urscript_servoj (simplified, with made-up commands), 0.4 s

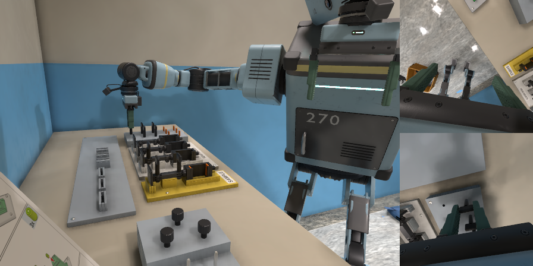R joints -41 68 82 85 83 -97 12, 241 -738 57, 1 0 -100, -63 -77 0, 27. L joints 146 12 -85 94 115 -98 84, 432 -4 250, 0 0 -100, 0 -100 0, 110. Torso joints 341. Base. Camera 969 -13 300, -84 -47 -27, -49 87 2
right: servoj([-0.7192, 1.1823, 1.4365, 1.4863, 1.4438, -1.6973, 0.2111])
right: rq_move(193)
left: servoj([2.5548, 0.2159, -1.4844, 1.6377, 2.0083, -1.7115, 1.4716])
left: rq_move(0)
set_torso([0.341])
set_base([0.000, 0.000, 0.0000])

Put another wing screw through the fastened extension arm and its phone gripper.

right: servoj([-0.7044, 1.1978, 1.5110, 1.5037, 1.4367, -1.7879, 0.2327])
right: rq_move(255)
